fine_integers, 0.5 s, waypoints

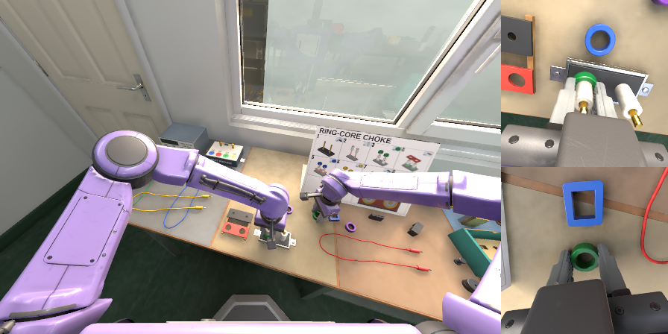R 447 -272 768, 0 0 -100, -99 -14 0, 35. L 371 -63 794, 0 0 -100, -26 -97 0, 25. Base. Head 0 47. Camera 130 0 1393, 68 0 -73, 0 -100 0
44724,-27219,76790,23739,-20562,-25,3470,37140,-6350,79393,31128,-4139,1,2467,0,0,0,8,8208

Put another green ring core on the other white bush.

44726,-27164,76768,23734,-20571,-18,2414,37152,-6362,79279,31131,-4139,-22,4467,-2,0,0,29,8203
